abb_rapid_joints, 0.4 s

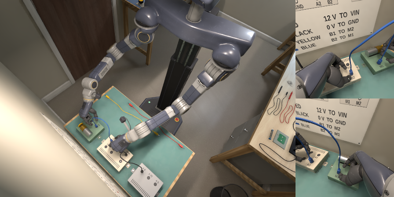R joints 68 42 -80 82 59 -46 17, 561 -242 889, 7 48 -88, 99 -10 3, 12, tips 17 27 124, 16 64 126, 7 45 64, -10 41 58, -22 41 52. L joints -24 30 5 68 14 -56 19, 582 -65 888, -5 -47 -88, -99 11 0, 13, tips 18 -26 125, 15 -64 126, 7 -45 65, -10 -43 57, -22 -41 51. Torso joints 651. Base. Camera 704 167 1819, -45 -22 -87, -56 82 8
T_ROB_R: MoveAbsJ [68.4,41.7,-80.2,81.7,58.6,-45.7,16.7], vmax, fine, tool0;
T_ROB_R: g_MoveTo 12.3;
T_ROB_R: Set_thumb [17.4,27.3,124.1];
T_ROB_R: Set_index [15.9,64.5,125.9];
T_ROB_R: Set_middle [6.8,44.8,63.9];
T_ROB_R: Set_ring [-10.2,41.3,57.7];
T_ROB_R: Set_little [-22.0,40.8,51.8];
T_ROB_L: MoveAbsJ [-24.0,29.9,5.2,68.5,13.8,-55.6,18.6], vmax, fine, tool0;
T_ROB_L: g_MoveTo 13.3;
T_ROB_L: Set_thumb [17.6,-26.1,124.6];
T_ROB_L: Set_index [15.4,-63.8,125.5];
T_ROB_L: Set_middle [6.6,-44.9,64.9];
T_ROB_L: Set_ring [-9.7,-42.6,57.1];
T_ROB_L: Set_little [-22.0,-40.8,51.5];
Set_torso [650.9];
Set_base [0.0,0.0,0.0];

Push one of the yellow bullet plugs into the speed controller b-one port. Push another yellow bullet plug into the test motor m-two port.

T_ROB_R: MoveAbsJ [75.5,43.8,-87.1,102.2,36.4,-61.3,31.4], vmax, fine, tool0;
T_ROB_R: g_MoveTo 20.4;
T_ROB_R: Set_thumb [15.4,22.3,124.1];
T_ROB_R: Set_index [15.2,72.0,125.5];
T_ROB_R: Set_middle [5.8,44.3,72.7];
T_ROB_R: Set_ring [-10.2,40.2,62.3];
T_ROB_R: Set_little [-22.0,39.6,57.1];
T_ROB_L: MoveAbsJ [-27.6,25.5,-0.1,87.3,-4.1,-74.6,25.4], vmax, fine, tool0;
T_ROB_L: g_MoveTo 20.5;
T_ROB_L: Set_thumb [16.2,-21.6,124.5];
T_ROB_L: Set_index [14.8,-71.7,125.0];
T_ROB_L: Set_middle [6.6,-44.1,73.0];
T_ROB_L: Set_ring [-9.7,-40.7,64.8];
T_ROB_L: Set_little [-20.9,-39.4,55.9];
